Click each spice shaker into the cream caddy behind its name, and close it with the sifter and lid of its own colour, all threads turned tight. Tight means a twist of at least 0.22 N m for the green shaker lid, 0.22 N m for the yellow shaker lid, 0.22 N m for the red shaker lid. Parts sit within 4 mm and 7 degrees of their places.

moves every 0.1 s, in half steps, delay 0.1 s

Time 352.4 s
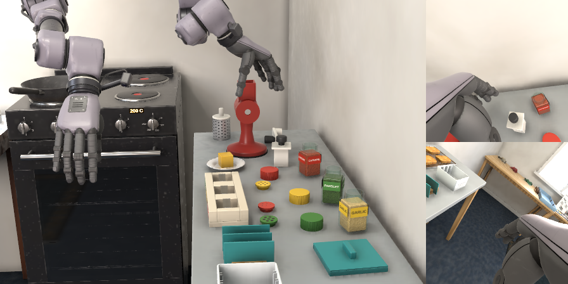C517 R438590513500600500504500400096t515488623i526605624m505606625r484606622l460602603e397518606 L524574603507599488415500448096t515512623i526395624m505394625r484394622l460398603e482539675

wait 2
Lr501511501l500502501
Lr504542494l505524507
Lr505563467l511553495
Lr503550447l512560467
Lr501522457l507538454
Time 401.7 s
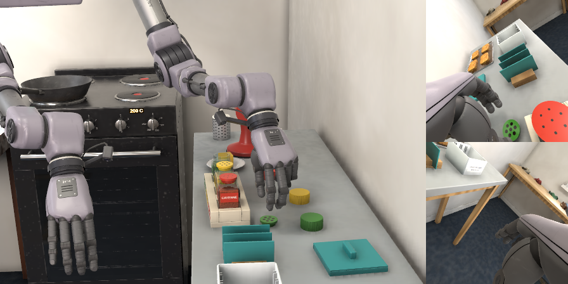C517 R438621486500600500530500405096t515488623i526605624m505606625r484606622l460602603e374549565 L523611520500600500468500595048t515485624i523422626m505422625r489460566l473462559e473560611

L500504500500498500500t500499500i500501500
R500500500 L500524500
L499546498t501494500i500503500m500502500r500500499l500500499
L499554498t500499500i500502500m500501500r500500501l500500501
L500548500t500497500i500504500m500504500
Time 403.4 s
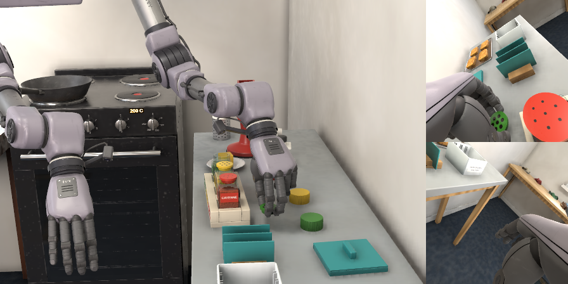C517 R438621486500600500530500405096t515488623i526605624m505606625r484606622l460602603e374549565 L522611522500600500464500593029t515476624i522433626m505430625r489460563l473462556e471561614

L465422564501458502500r500500497l500500498
L457440581501446502500r500500497l500500498
L454452584501442502500
L452456589502438499500r500499497l500499498
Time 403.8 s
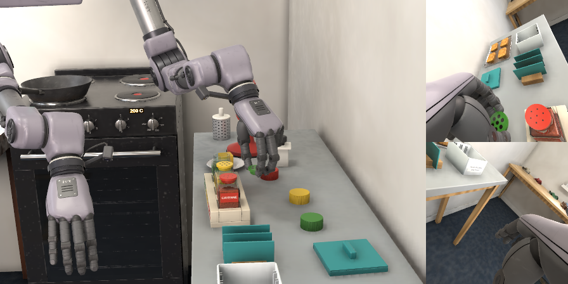C517 R438621486500600500530500405096t515488623i526605624m505606625r484606622l460602603e374549565 L515596535500600499437501577029t515476624i522433625m505431625r489460559l473462554e464567627

L452458589502438499500
L452462589503438501500
L454470589501438502500r500499499l500499499
L460502577501446502500
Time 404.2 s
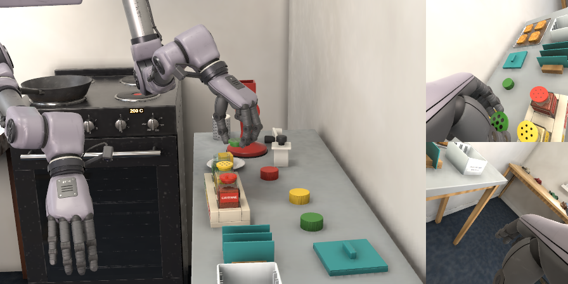C517 R438621486500600500530500405096t515488623i526605624m505606625r484606622l460602603e374549565 L506587554500600499410500543029t515476624i522433625m505431625r488459557l473461552e450570634

L467538559503458501500
L481554535503476501500r500499499l500499499
L492550512502490499500
L501532502502498499500
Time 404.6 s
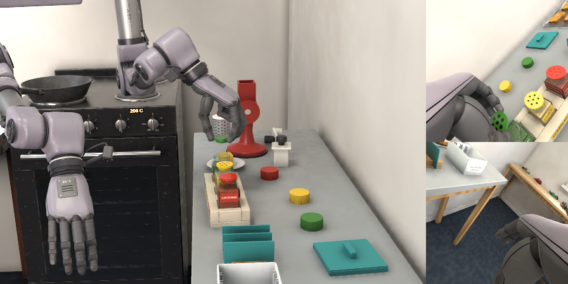C517 R438621486500600500530500405096t515488623i526605624m505606625r484606622l460602603e374549565 L500594564500600500402500519029t515476624i522433625m505431625r488458556l472460551e442571639

hold
hold
hold
hold
hold
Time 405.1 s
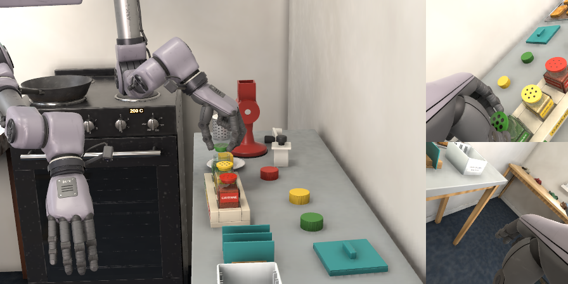C517 R438621486500600500530500405096t515488623i526605624m505606625r484606622l460602603e374549565 L500597564500600500402500519029t515476624i522433625m505431625r488457555l472460551e441571639

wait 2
L501502497
L501506497
L500510500
L499512503
L500512500
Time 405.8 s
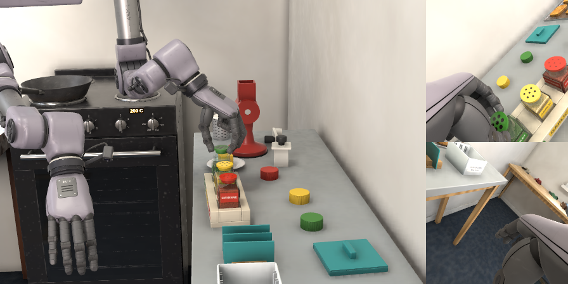C517 R438621486500600500530500405096t515488623i526605624m505606625r484606622l460602603e374549565 L500599564500600500402500519029t515476624i522433625m505431625r488457555l472460551e441571640

L500512500
L500512500
L500512500
L500508500
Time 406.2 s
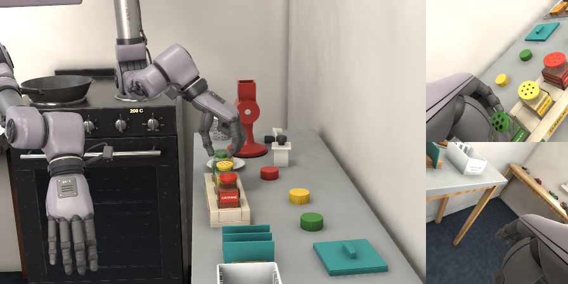C517 R438621486500600500530500405096t515488623i526605624m505606625r484606622l460602603e374549565 L500601564500600500402500519029t515476624i522433625m505431625r488457555l472460551e441571640

L500500500
hold
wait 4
Li500505499
L500502500t500495499i500502500m500502500
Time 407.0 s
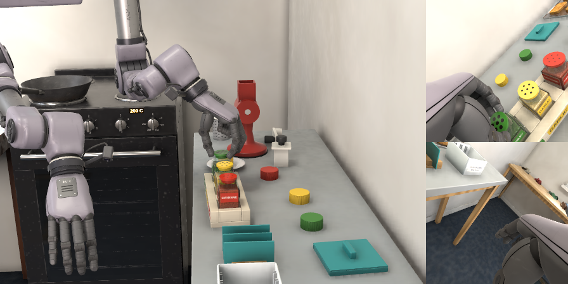C517 R438621486500600500530500405096t515488623i526605624m505606625r484606622l460602603e374549565 L500601564500600500402500519029t515476624i522434625m505431625r488457555l472460551e441571640

L500504500500498500500t500501500i500500499m500500501
L500504500i500499500m500499500
hold
Lt500501500i500499500m500499499
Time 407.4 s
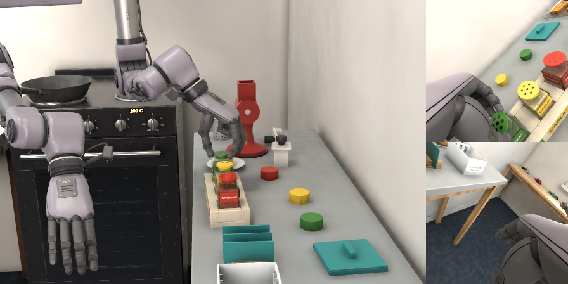C517 R438621486500600500530500405096t515488623i526605624m505606625r484606622l460602603e374549565 L500601564500600500402500518032t515478624i522432625m505430625r488457555l472460551e441571640

Li500499500m500498500
Lt500505500i501494500m500494500r500500501l500500501
Li501493500r500501505l500501504
Lt500503500m500497500l501502505
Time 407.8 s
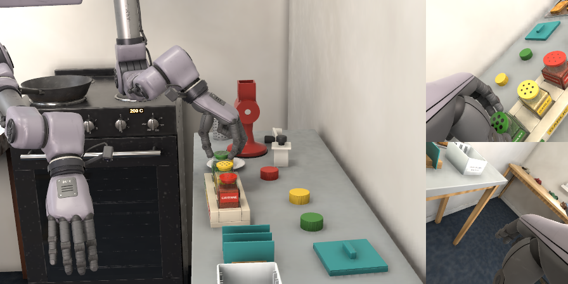C517 R438621486500600500530500405096t515488623i526605624m505606625r484606622l460602603e374549565 L500602564500600500402500518039t515481624i523428625m505426625r488457556l472460551e441571640

L503496501t501500500i500498500r500501505l501502506
L510478507499494503500t501500500i500498500m500499500r500501505
L523464516499484503500t500501500i500498500r500501505l500500503
L552478538500466504500t500504500i500496500m500496500r500501504l500500502
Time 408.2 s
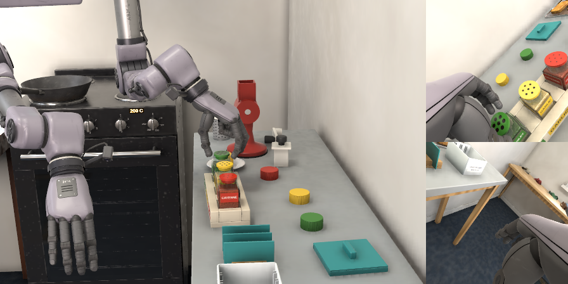C517 R438621486500600500530500405096t515488623i526605624m505606625r484606622l460602603e374549565 L501599565499600500401499515044t515483624i523424625m505424625r489459563l473462558e444571640

L575504559501448506500t500502500i500498500m500498500
L588518570502438505500t500504500i500496500m500496500
L586522569503434501500t500501500i500498500m500499500
L581526564503434497500t500504500i500496500m500496500
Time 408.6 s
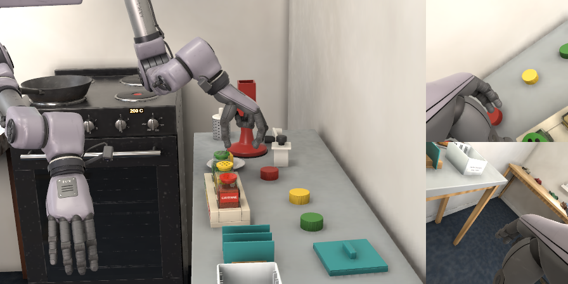C517 R438621486500600500530500405096t515488623i526605624m505606625r484606622l460602603e374549565 L517600576496600499403495478051t515486624i523420625m505420625r489460566l473462560e464567646

L573534559503440492500
L547542536504462494500
L521544517503482497500
L503528503
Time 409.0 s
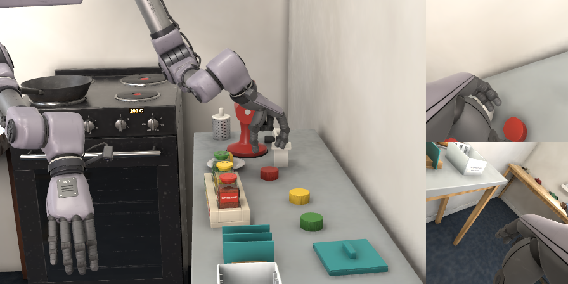C517 R438621486500600500530500405096t515488623i526605624m505606625r484606622l460602603e374549565 L529607587499600500416499445057t515489624i524417625m505417625r489460566l473462560e471565646

hold
L500500500499500498500
hold
hold
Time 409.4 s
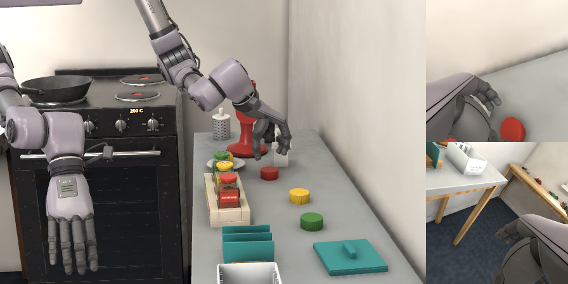C517 R438621486500600500530500405096t515488623i526605624m505606625r484606622l460602603e374549565 L530609587500600500417500445057t515489624i524417625m505417625r489460566l473462560e470565646

L499524498t500498500i500502500m500502500
L499548498t500496500m500501500
L497556499t500492500i500504500m500503500r500500498l500500499
L498548501t500497500i500502500r500500501l500501500
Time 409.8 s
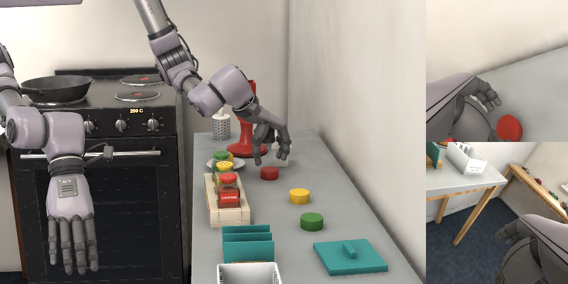C517 R438621486500600500530500405096t515488623i526605624m505606625r484606622l460602603e374549565 L529616587500600500417500445053t515487624i524419625m505418625r489460566l473462560e468566644

L500530500500500500500t500496500i500505500m500505500r500500501l500501500
Lt500496500i500505500m500505500r500500501l500500501
Li500505500m500505500
Lt500496500i500505500m500505500
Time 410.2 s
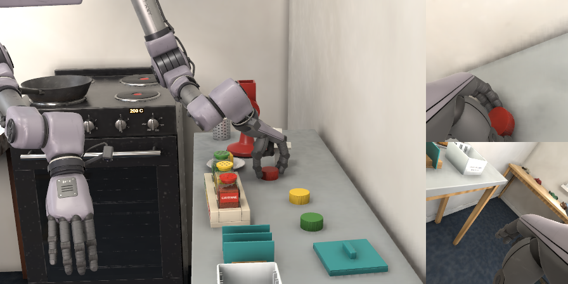C517 R438621486500600500530500405096t515488623i526605624m505606625r484606622l460602603e374549565 L529621587500600500417500445042t515481625i523424625m505423625r489460566l473463560e467566643

Lt500501500i500505500m500505500
Lt500498500i500501500m500501500l500500499
L499498498t500492499i500501500m500501500r500500499l500500498
L497482493t501487497i500502499m500502499r500500497l500500497
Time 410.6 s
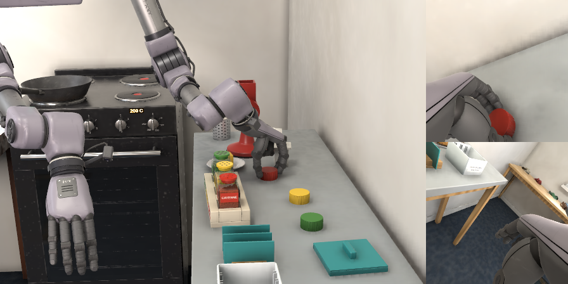C517 R438621486500600500530500405096t515488623i526605624m505606625r484606622l460602603e374549565 L529621587500600500417500445041t515482625i523427625m505426625r489460566l473463560e467566643

L493462479t501487497i500504499m500504498
L483450453t501488498i499507499m500507498r500500497l500500497
L471448430m500508498r500500497
L463448418l500500498
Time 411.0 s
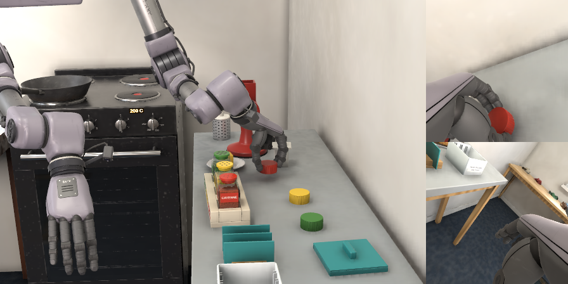C517 R438621486500600500530500405096t515488623i526605624m505606625r484606622l460602603e374549565 L527613580500600500417500445038t515479624i523426625m505425625r489460563l473463556e465567636

L464448415m500506499r500500497l500500498
L465450417
L464448415r500499497l500499498
L464450415
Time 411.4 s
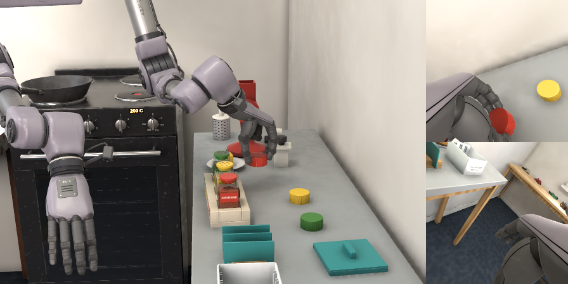C517 R438621486500600500530500405096t515488623i526605624m505606625r484606622l460602603e374549565 L519602563500600500417500444038t515479624i523427625m505426625r489460559l473462554e458566617

L465450417
L465450417r500499498l500499498
L465450417
L463452413
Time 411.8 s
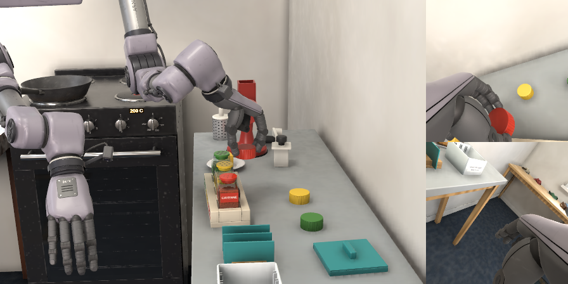C517 R438621486500600500530500405096t515488623i526605624m505606625r484606622l460602603e374549565 L512592545500600500417500444038t515479624i523427625m505426625r488458557l473461552e452561599

L465462417
L468496429
L475532445
L487552471
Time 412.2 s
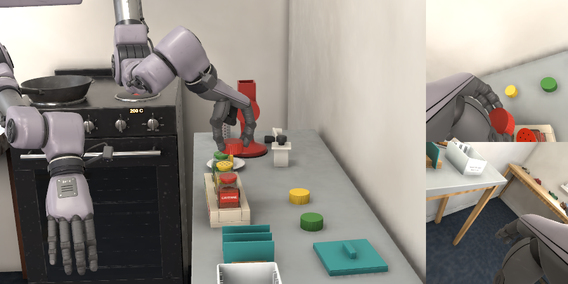C517 R438621486500600500530500405096t515488623i526605624m505606625r484606622l460602603e374549565 L505588529500600500417500444038t515479624i523427625m505426625r488458556l472461551e448553586

L495546489
L500530500
hold
hold
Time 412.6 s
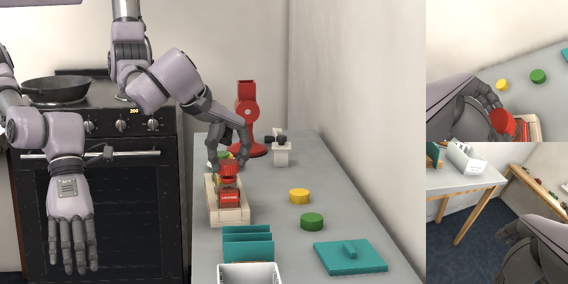C517 R438621486500600500530500405096t515488623i526605624m505606625r484606622l460602603e374549565 L504595527500600500417500444038t515479624i523427625m505426625r488458556l472461551e448553586

hold
L501504502
L501508502
L502510499
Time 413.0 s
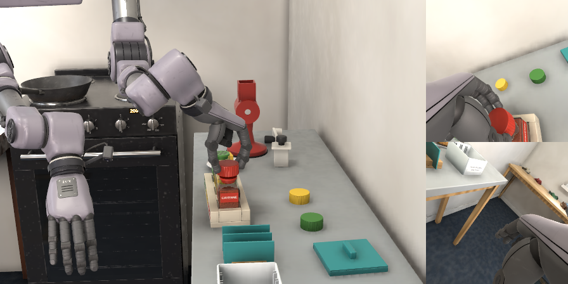C517 R438621486500600500530500405096t515488623i526605624m505606625r484606622l460602603e374549565 L504596527500600500417500445038t515479624i523427625m505426625r488458556l472461551e448553586

L502510499
L500510500
L500512500
L500512500
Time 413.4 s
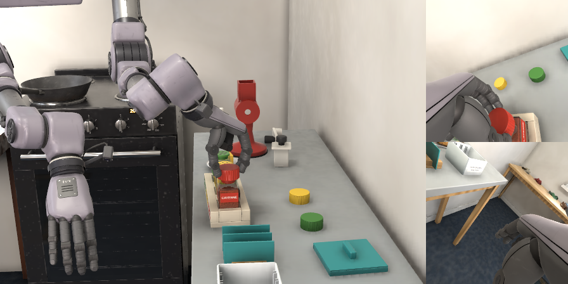C517 R438621486500600500530500405096t515488623i526605624m505606625r484606622l460602603e374549565 L504599527500600500417500445038t515479624i523427625m505426625r488458556l472461551e448553587

L500512500
L500512500
L500512500
hold
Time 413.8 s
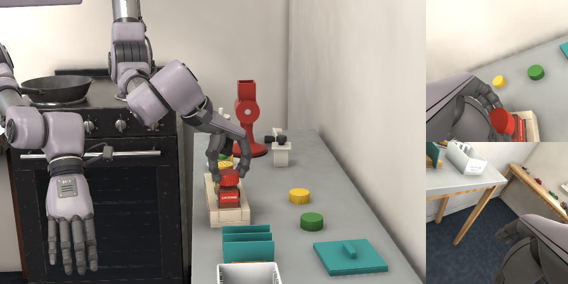C517 R438621486500600500530500405096t515488623i526605624m505606625r484606622l460602603e374549565 L504601527500600500417500444038t515480624i523427625m505426625r488458556l472461551e448553586

L500500500
hold
L500500500
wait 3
L500502500500514500500
L497506499500532500500
L497506499500554500500
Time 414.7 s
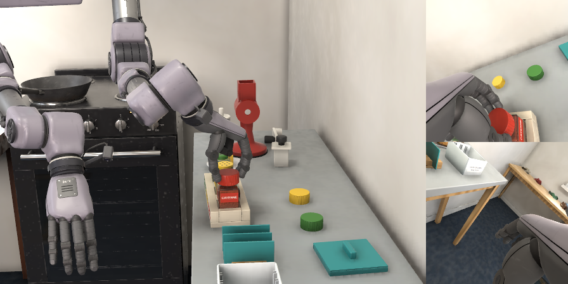C517 R438621486500600500530500405096t515488623i526605624m505606625r484606622l460602603e374549565 L504600527500600500413500450038t515480624i523427625m505426625r488458556l472461551e447555589

L497506499500570500500
L496506502500590500500
L496506502500608500500
L497506503500616500500
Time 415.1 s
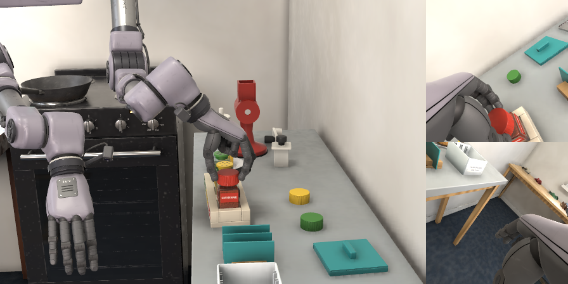C517 R438621486500600500530500405096t515488623i526605624m505606625r484606622l460602603e374549565 L503601527500600501400500502038t515480624i523427625m505426625r488458556l472461551e444564603

L497506503498618501500
L499506503499616503500
L499506503500616500500
L499506503500616500500
